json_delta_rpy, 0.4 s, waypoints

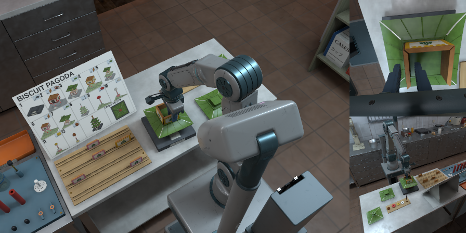R 413 41 125, 0 0 -100, 100 -9 0, 24. Base. Camera -240 425 1195, 49 -30 -82, -53 -85 -1

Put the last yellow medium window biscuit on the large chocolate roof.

{"arm": {"position": {"x": 0.0, "y": 0.2, "z": 17.8}}, "base": {"forward": 0.0, "left": -0.1, "turn_left": 0.0}}
